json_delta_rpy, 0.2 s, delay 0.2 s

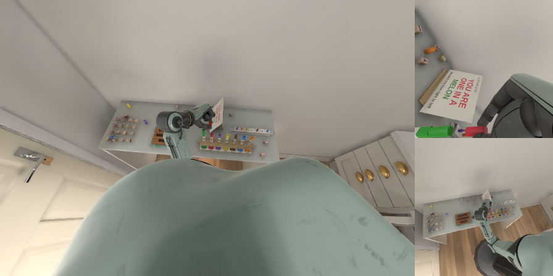R 403 -257 196, -34 -46 -82, 69 -71 11, 2, tips 19 41 148, 22 69 149, 8 54 76, -14 51 67. Base. Head -33 62. Camera 84 -35 776, 39 -25 -88, -54 -84 0

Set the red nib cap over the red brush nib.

{"arm": {"position": {"x": -0.6, "y": 0.3, "z": -0.1}, "rotation": {"roll": 0.0, "pitch": 0.0, "yaw": -0.3}, "grip": 0.00}}
